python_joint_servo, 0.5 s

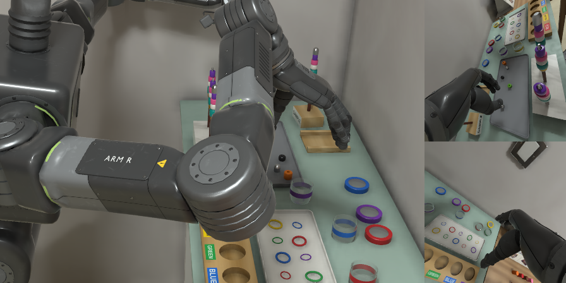R joints 110 35 -72 114 -107 101 -106, 471 -98 1055, 0 0 -100, 100 0 0, 96, tips 15 -12 123, 21 106 124, 4 106 125, -13 107 122, -28 104 102. L joints 126 78 -124 91 125 -60 -55, 471 411 885, -1 0 -100, -56 83 0, 21, tips 15 -29 124, 23 -65 125, 7 -65 125, -10 -40 66, -21 -39 60. Torso joints 207. Base. Camera 235 -1071 1584, 8 87 -48, 100 -7 4
right.servo_j([1.918, 0.611, -1.248, 1.992, -1.865, 1.769, -1.846])
right.gripper.move(0.096)
right.move_thumb(0.015, -0.012, 0.123)
right.move_index(0.021, 0.106, 0.124)
right.move_middle(0.004, 0.106, 0.125)
right.move_ring(-0.013, 0.107, 0.122)
right.move_little(-0.028, 0.104, 0.102)
left.servo_j([2.196, 1.363, -2.161, 1.581, 2.188, -1.052, -0.964])
left.gripper.move(0.021)
left.move_thumb(0.015, -0.029, 0.124)
left.move_index(0.023, -0.065, 0.125)
left.move_middle(0.007, -0.065, 0.125)
left.move_ring(-0.010, -0.040, 0.066)
left.move_little(-0.021, -0.039, 0.060)
torso.move(0.207)
base.move(0.000, 0.000, 0.000)

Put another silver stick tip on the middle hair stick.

right.servo_j([1.918, 0.613, -1.248, 1.994, -1.864, 1.770, -1.846])
left.servo_j([1.983, 1.290, -2.153, 1.396, 2.293, -0.892, -1.101])
